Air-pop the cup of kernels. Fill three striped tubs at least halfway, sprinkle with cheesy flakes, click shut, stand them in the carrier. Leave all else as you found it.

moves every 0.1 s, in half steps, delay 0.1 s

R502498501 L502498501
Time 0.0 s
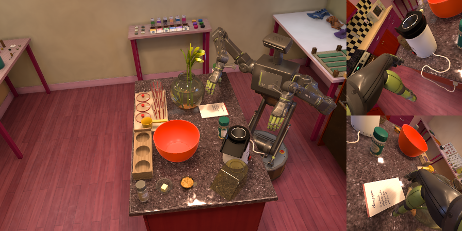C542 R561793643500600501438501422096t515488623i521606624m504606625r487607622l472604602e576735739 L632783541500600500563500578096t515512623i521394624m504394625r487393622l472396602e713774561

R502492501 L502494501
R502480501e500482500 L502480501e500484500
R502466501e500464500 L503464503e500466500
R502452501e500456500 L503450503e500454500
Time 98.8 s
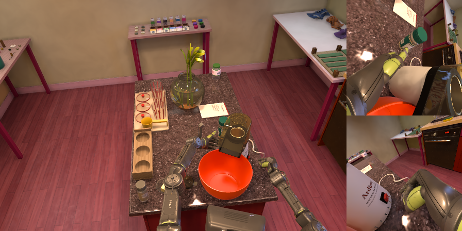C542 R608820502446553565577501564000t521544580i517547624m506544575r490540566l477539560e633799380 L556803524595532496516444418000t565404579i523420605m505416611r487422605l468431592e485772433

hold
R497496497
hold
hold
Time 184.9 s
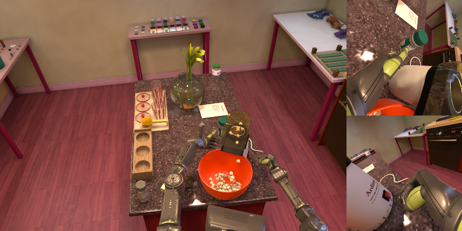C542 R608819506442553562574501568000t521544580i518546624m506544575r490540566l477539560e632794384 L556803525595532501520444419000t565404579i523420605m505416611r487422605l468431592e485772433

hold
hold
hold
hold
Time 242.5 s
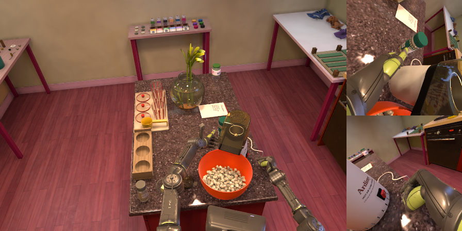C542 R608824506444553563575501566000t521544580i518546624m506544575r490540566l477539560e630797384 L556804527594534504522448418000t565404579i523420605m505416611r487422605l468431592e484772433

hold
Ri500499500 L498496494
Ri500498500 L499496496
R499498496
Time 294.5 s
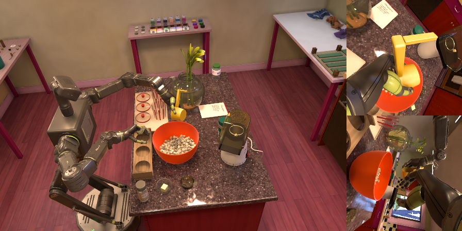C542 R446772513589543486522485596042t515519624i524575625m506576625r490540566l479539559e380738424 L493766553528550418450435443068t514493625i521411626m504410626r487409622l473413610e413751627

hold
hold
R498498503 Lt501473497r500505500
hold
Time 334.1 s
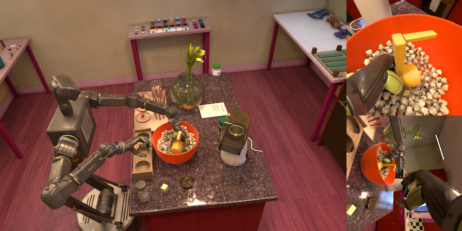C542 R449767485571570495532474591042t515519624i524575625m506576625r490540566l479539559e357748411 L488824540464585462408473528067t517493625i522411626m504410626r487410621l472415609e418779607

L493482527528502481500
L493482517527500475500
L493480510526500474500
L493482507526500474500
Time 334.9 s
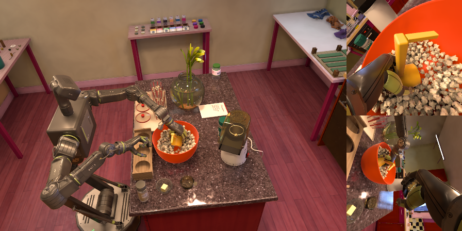C542 R449767485571570495532474591042t515519624i524575625m506576625r490540566l479539559e357748411 L487820549493600501403493522067t517493625i521411626m504410626r487410621l472415609e418768615

L496486502531488490500
L495484504531486495500
Re503498502 L495476507529486496500e505470447
L497466508526486498500
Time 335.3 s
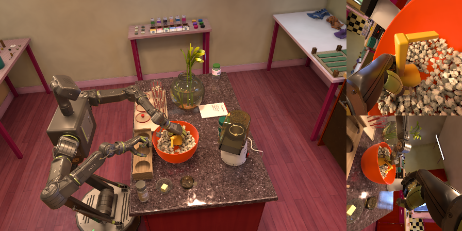C542 R449767485571570495532474591042t515519624i524575625m506576625r490540566l479539559e357748411 L487817550500597523401497512067t517493625i521411626m504410626r487410621l472415609e419764607

L495456504516488501500
L492448497505492503500
L495444489489496505500
L497446483479500505500
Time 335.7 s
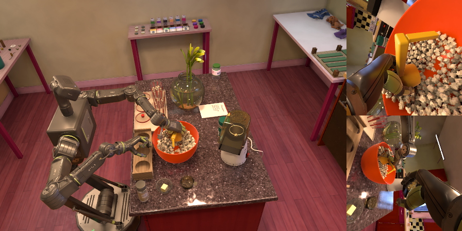C542 R449767485571570495532474591042t515519624i524575625m506576625r490540566l479539559e357748411 L486808551497593535400496503067t517493625i521411626m504410625r487410621l472415609e419758599

L498446482477502506500
L497448481477500506500
L497456483479500505500
L498466489485500504500
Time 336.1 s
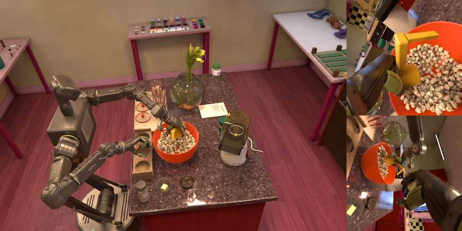C542 R449767485571570495532475591042t515519624i524575625m506576625r490540566l479539559e357748411 L486797546493598520400492504067t517493625i521411626m504410626r487410621l472415609e419754600

L498482496492500501500
hold
hold
hold
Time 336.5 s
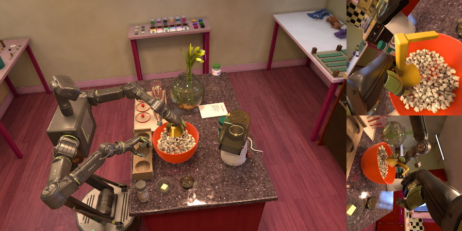C542 R449767485571570495532474591042t515519624i524575625m506576625r490540566l479539559e357748411 L486793544491599513401490505067t517493625i521411626m504410626r487410621l472415609e419753600

hold
hold
hold
hold
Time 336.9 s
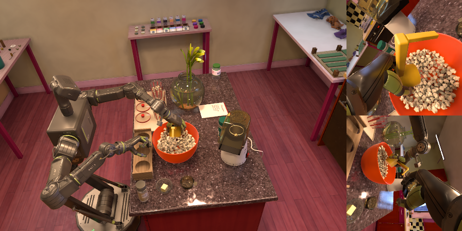C542 R449767485571570495532474591042t515519624i524575625m506576625r490540566l479539559e357748411 L486793544491599513401490505067t517493625i521411626m504410626r487410621l472415609e419753600

hold
L497492505506502499500
L498488510511504498500
L497480515521506498500e495474482
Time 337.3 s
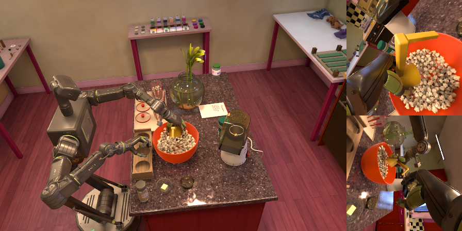C542 R449767485571570495532474591042t515519624i524575625m506576625r490540566l479539559e357748411 L486793544491599515401491505067t517493625i521411626m504410626r487410621l472415609e419753600

L496476519529508496500e495474479
L497472522533508494500e496476475
L497474525535508495500
L494474530534508497500
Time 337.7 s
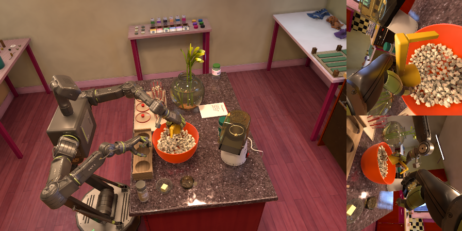C542 R449767485571570495532474591042t515519624i524575625m506576625r490540566l479539559e357748411 L486789548495594534401492509067t517493625i521411626m504410626r487410621l472415609e418748596

L489474534529508496500
L477482550522504496500
L466490566513500499500
L453496582503494500500
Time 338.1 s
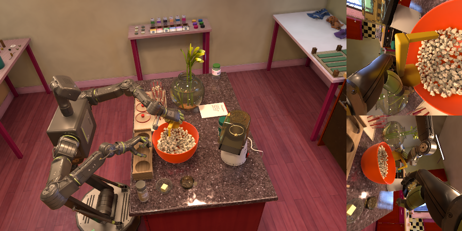C542 R449767485571570495532474591042t515519624i524575625m506576625r490540566l479539559e357748411 L484784557500584555401493512067t517493625i521411626m504410626r487410621l472415609e417744598

L442500589497492500500e484492596
L440502592494492501500e476494600
L440502592493490503500e471496594
L443504592492488501500
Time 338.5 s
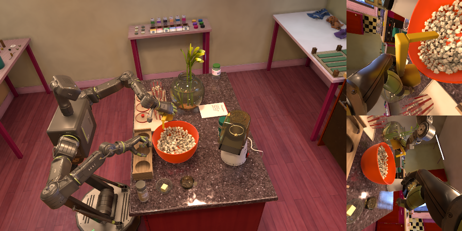C542 R449767486571570495532474591042t515519624i524575625m506576625r490540566l479539559e357748411 L473784575498584555401493507067t517493625i521411626m504410625r487410621l472415609e413742619

L446506594489488502500
L452512596482488502500
L459518593474486502500
L471516577472486502500
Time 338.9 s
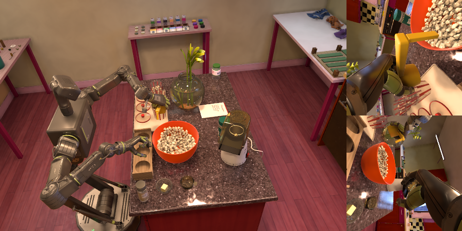C542 R449767485571570495532474591042t515519624i524575625m506576625r490540566l479539559e357748411 L461786595493588546400492500067t517493625i521411626m504410626r487410621l472415609e404745641

L483510556470486501500
L495504531466488500500
L504500515466488500500e468510531
L508498510467488499500e473508525
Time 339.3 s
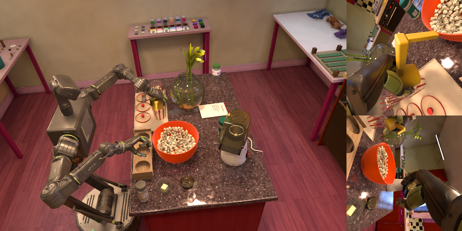C542 R449767486571570495532475591042t515519624i524575625m506576625r490540566l479539559e357748411 L457790607489597523401490492067t517493625i521411626m504410626r487410621l472415609e393751655

L506498509469488495500e478516521
L503498507481492496500
hold
hold
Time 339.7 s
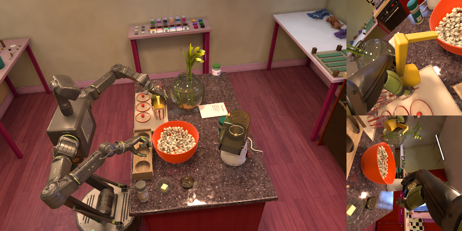C542 R449767486571570495532475591042t515519624i524575625m506576625r490540566l479539559e357748411 L459790608489599502401490486067t517493625i521411626m504410626r487410621l472415609e388753660

hold
hold
hold
L497498498
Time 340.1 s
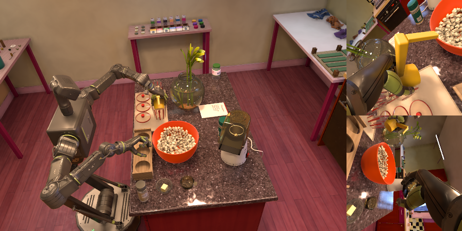C542 R449767485571570495532475591042t515519624i524575625m506576625r490540566l479539559e357748411 L459790608489599501402490486067t517493625i521411626m504410626r487410621l472415609e388753660

hold
hold
hold
L501500506485494497500
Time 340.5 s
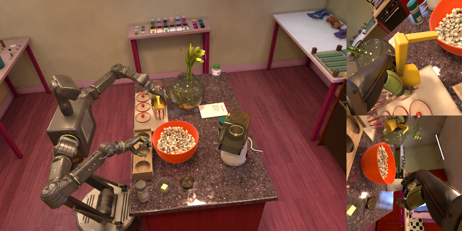C542 R449767486571570495532475591042t515519624i524575625m506576625r490540566l479539559e357748411 L459790607489599502402490486067t517493625i521411626m504410626r487410621l472415609e388753660

L505500511471490497500
L503502517465488495500
L503502517466488493500
L500502517467488491500
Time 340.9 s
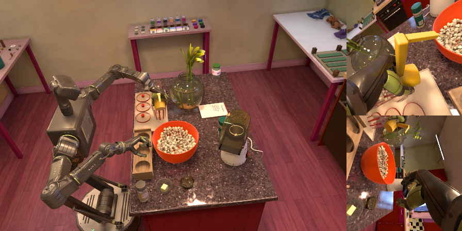C542 R449767485571570495532475591042t515519624i524575625m506576625r490540566l479539559e357748411 L460791608492598484402489482067t517493625i521411626m504410626r487410621l472415609e384756663

L500502517467488491500
L501500516465488490500
L500502517465486490500
L499502519468486490500
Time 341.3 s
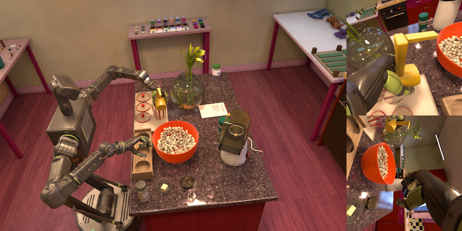C542 R449767486571570495532475591042t515519624i524575625m506576625r490540566l479539559e357748411 L461791611500591459403490476067t517493625i521411626m504410626r487410621l472415609e375761669

L497502518468488490500
L497502518468488487500
L497500518468488487500
L495500518470488487500
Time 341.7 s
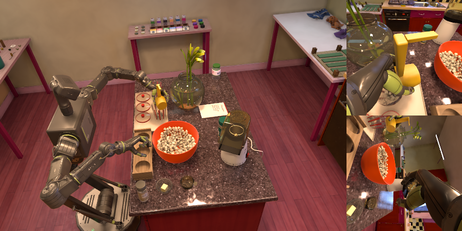C542 R449767486571570495532475591042t515519624i524575625m506576625r490540566l479539559e357748411 L462792614512578438405490469067t517493625i521411626m504410626r487410621l472415609e365764673

L495500518469488485500
L493498517470488484500
L493498517470488484500
L491498516470488484500
